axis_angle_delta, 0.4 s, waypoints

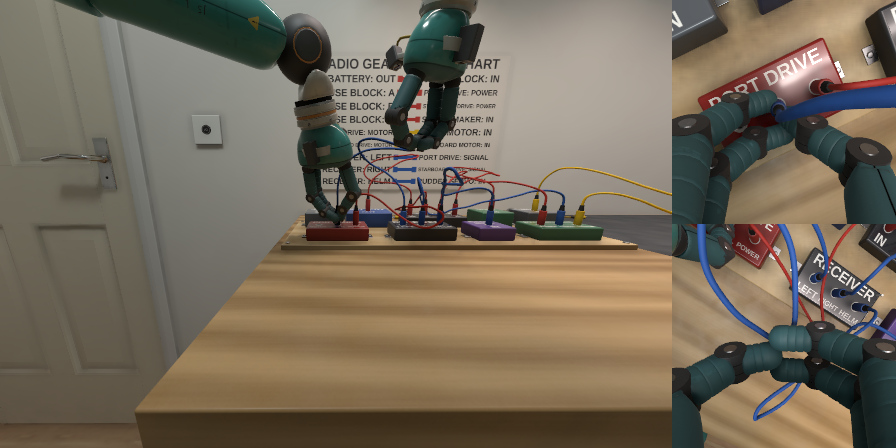R 524 -112 157, 24 8 -97, 57 -82 8, 0, tips 0 -10 129, 12 -1 130, -12 -2 129. L 584 -2 57, 30 -19 -94, -47 -88 3, 0, tips 0 5 145, 12 -13 147, -12 1 143. Base. Head 0 13. Camera 190 0 125, 98 0 -22, 0 -100 0

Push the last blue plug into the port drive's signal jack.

right position: 0.1 0.0 0.0; gripper: 0.1; thumb: 0.0 0.2 -0.1; index: 0.0 -0.2 -0.1; middle: 0.0 -0.1 -0.1
left position: -0.1 0.0 0.2; rotation: 0.47 0.88 0.01 0.7; thumb: 0.0 -2.1 -1.1; index: 0.0 2.7 -1.4; middle: 0.0 1.0 -0.6
base: 0.0 0.0 0.0
